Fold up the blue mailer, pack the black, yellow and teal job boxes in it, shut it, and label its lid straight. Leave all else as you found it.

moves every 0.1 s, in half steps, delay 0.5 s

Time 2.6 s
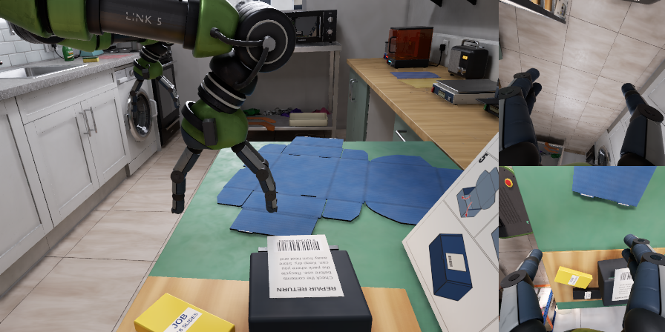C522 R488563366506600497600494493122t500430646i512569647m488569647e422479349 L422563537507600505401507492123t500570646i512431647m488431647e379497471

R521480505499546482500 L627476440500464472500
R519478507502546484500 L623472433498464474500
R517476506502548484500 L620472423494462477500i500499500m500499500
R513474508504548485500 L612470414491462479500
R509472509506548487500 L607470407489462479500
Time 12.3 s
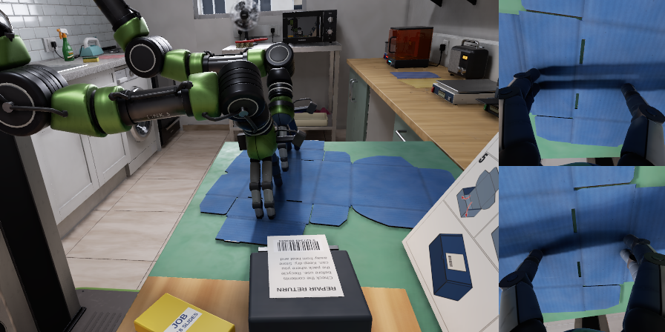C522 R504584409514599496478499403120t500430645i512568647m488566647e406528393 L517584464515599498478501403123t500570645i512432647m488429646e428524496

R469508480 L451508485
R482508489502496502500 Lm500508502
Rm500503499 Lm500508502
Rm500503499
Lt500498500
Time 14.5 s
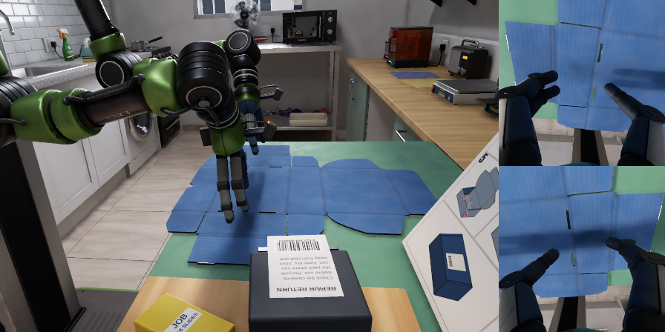C522 R492575395514599499489500401078t500459640i512539642m488569647e397531390 L500574464514599498489500401061t500539639i512460643m488463640e410531498

R497498468t500507497i500496498m500490502 L509500535496502499500t500494497i500505498m500505498
R497500468504502497500t500501500i500498500m500497500 L509502535t500499500i500502500m500502500
R497502468504502497500m500490499 L509504533495502497500t500496498i500503499m500503499
R497504466504502497500t500498501m500492499 L509504533t500502501i500500501m500499501
R497504466m500490499 L511504533496502499500
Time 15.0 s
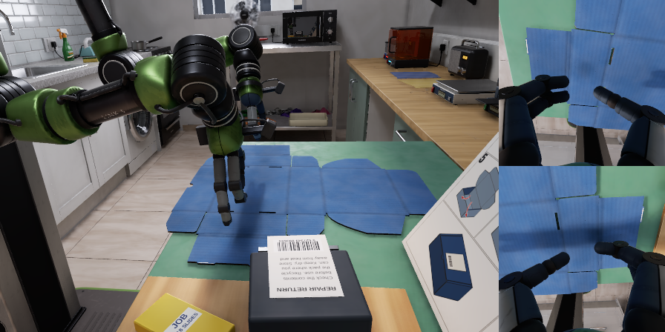C522 R491573388514599499489500401053t500476630i512523631m488569647e397531388 L502572471514599498488499401030t500524630i512476631m488477631e411531500

R497504468502500498500m500489500 L511506533498502498500
R499504468502500498500m500488500 L511506533498502498500
R499506468504500497500m500488496 L511506533498502498500
R499506468m500488491 L511504533498502498500
R497506468504502497500m500487485 L511504533496502499500
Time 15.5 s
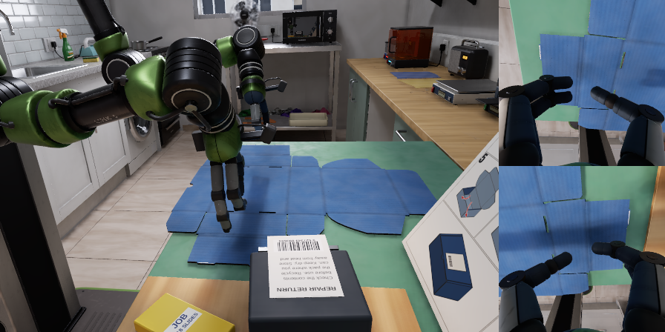C522 R491573382516599501488503401044t500478630i512521631m488557647e397531386 L504573477515599495487497401024t500521628i512480630m488480630e413530502

R497504468m500489488 L511506533
R497504468501502496500m500490493 L509506533496502499500
R499506468m500490497 L509506533
R499506468502500498500t500503499i500498500m500500499 L511504533498502498500
R499506468504500497500t500508496i500493498m500498498 L511504535498502498500
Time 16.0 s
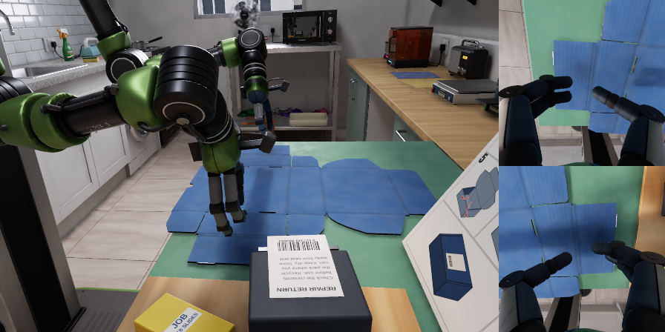C522 R491574376517599503488505401035t500478629i512521631m488540643e398530384 L507574483516598493486495401026t500522629i512479631m488479631e414530503

R499506468t500501500i500499500m500499500 L511506533498502498500
R497506468504502497500t500497501i500502500m500494500 L509506531498502498500
L506504523
Rm500497500
R497500496
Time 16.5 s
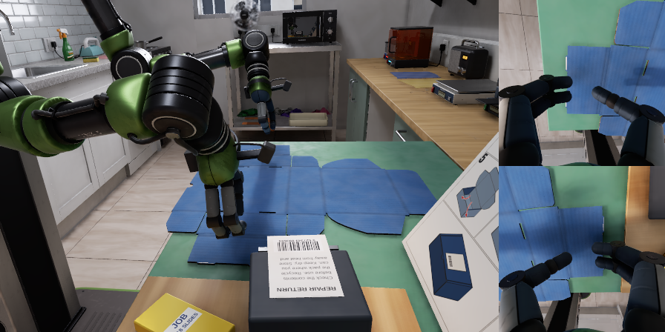C522 R491575369519598504487507401026t500480629i512520631m488526631e399530382 L509575490517598490484493401026t500522629i512479631m488479631e417529506

hold
hold
hold
hold
hold
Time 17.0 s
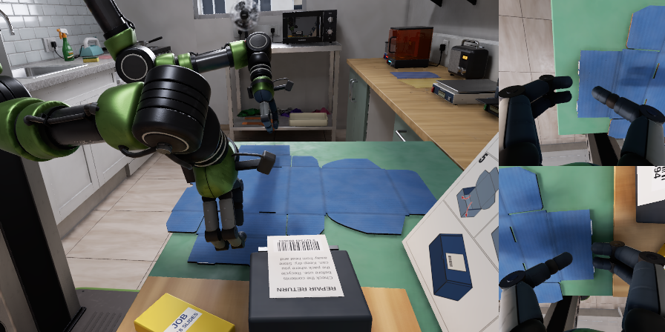C522 R491576365520598506487509401025t500478629i512521630m488521630e399530380 L511576495517598489483492402026t500522629i512479631m488479631e419528507

R500498502 L500500502
hold
hold
R498498502
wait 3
R495520497500498500500 L487518494500498498500
R495540495500496500500 L478538487500496498500
R495556493 L474552486
R495554495 L480554489
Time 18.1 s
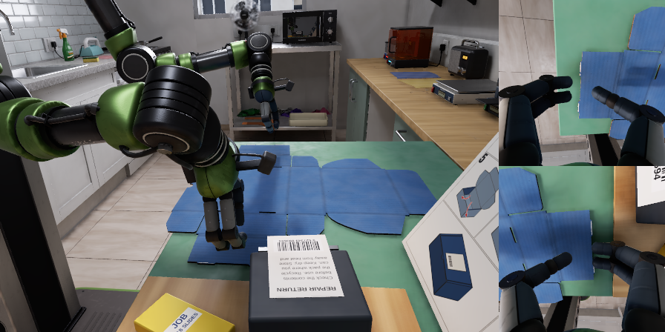C522 R491576365520598506486509401026t500478629i512521630m488521630e399530380 L511577495517598489483492402026t500522629i512479631m488479631e419528507

R495546497 L487548494
R498536498 L493538497
R498522500 L496524499
L498512500
Rm500500501
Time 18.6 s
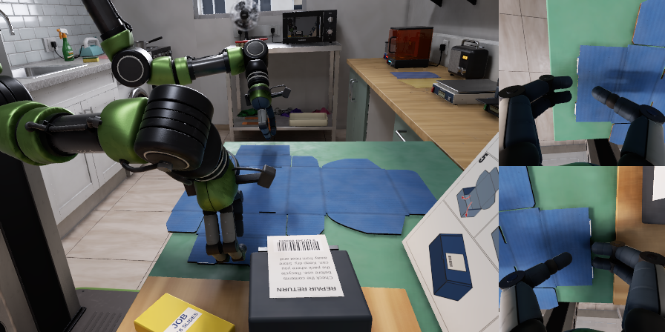C522 R491584364520598506488509401026t500478629i512521630m488521630e399530380 L508583493518598489485492401026t500522629i512479631m488479631e415530506

hold
hold
R500502512 L496504486t500500501
R502500524m500501502 L494502477m500499502
R502500524t500499501 L494502475m500499502
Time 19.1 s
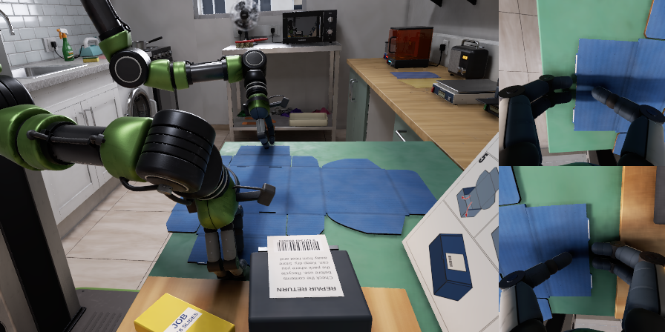C522 R490588364520598506488509401025t500478629i512521630m488521630e399529380 L508588493518598489485492401026t500522629i512479631m488480630e415530506

R501498518 L495500483498500500500
R500488510504498499500 L497488490496500501500m500500502
R499474508506498499500m500497501 L497476492494500501500
R500462510508498499500m500495500 L497462490490500501500m500504501
R500454512510498499500 L496454488490502501500m500506499
R498462510m500492497 L495462491m500507498
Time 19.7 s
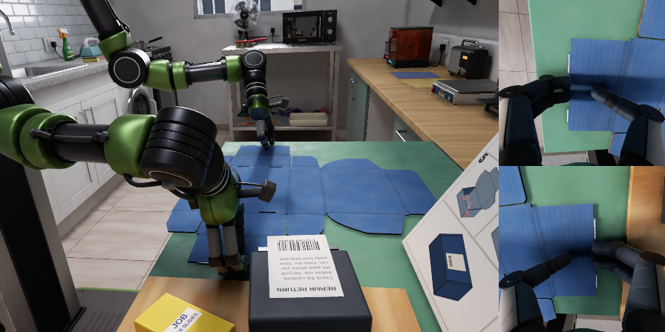C522 R491587366520598506488508401028t500478630i512521630m488524631e399530381 L508587490518598489485492401027t500522630i512479631m488476630e414530506

Rt500501499m500490496 Lm500510496
Rm500489495 Lm500511495
Rm500488495 Lm500512494
Rm500487494 Lm500513494
Rm500487494 Lm500514494
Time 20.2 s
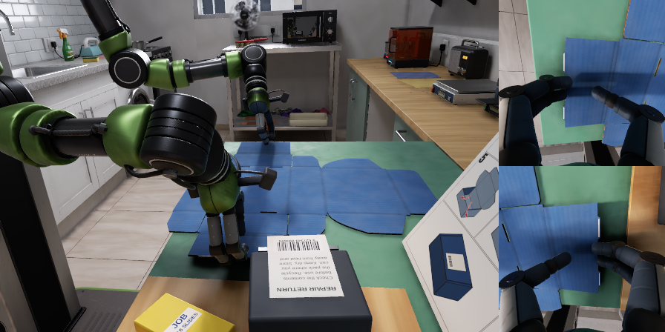C522 R491582367520597510489512401030t500477630i512521630m488527634e399530381 L508582489517597485485488402029t500522630i512479631m488472634e414530506

Rm500486494 Lm500514494
Lm500515494
Rm500486495 Lm500515494
R498492510506500499500 L497492490492500501500m500515494
R498480516514498498500m500486494 L496480484484502502500m500515494
